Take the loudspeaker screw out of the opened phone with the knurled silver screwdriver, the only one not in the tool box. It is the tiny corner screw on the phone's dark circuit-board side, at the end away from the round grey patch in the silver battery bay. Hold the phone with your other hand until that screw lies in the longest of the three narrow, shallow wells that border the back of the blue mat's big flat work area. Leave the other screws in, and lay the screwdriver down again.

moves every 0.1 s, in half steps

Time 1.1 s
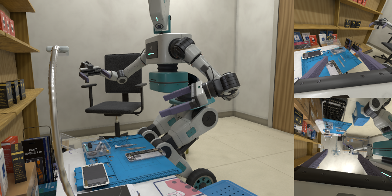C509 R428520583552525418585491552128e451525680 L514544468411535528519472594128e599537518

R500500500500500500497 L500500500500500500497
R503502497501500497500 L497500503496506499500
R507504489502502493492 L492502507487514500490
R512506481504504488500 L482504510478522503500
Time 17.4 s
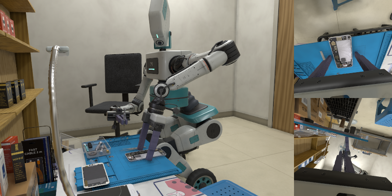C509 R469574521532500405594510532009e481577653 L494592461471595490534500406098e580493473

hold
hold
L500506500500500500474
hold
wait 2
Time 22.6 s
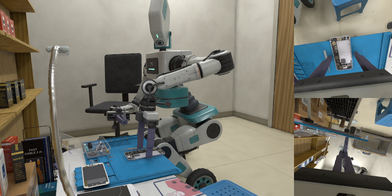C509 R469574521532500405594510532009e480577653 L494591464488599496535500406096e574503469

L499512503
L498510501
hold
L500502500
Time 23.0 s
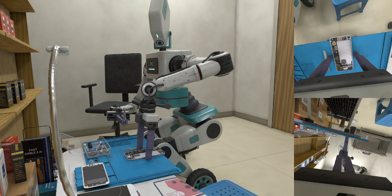C509 R469574521532500405594510532009e480577653 L493593464488599496535500406096e573504469

hold
L500502500500500500460
L500502500500500500460
L500502500500500500460
hold
L500502500500500500460
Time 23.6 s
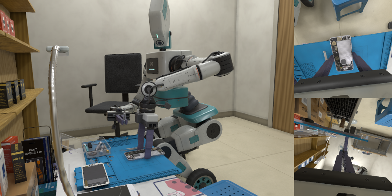C509 R469574521532500405594510532009e481577653 L493593464488599496535500406077e573504469

L500502500500500500490
L500502500500500500490
L500502500500500500490
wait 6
L501494502
L501484502
L500476500
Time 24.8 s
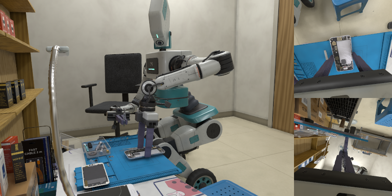C509 R469574521532500405594510532009e481577653 L494591464488599496535500406077e573503469

L499476498
L499476498
L500480500
L500488500
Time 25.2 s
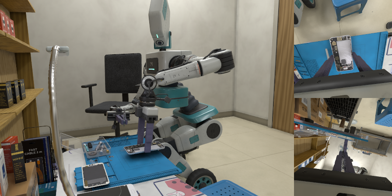C509 R469574521532500405594510532009e481577653 L494586464488599496535500406077e574502470

hold
L500500500
hold
L499500503
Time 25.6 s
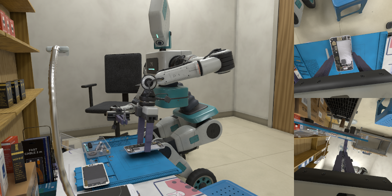C509 R469574521532500405594510532009e481577653 L493586464488599496535500406077e574502470

L491500518
L481498538
L475498555
L471500563
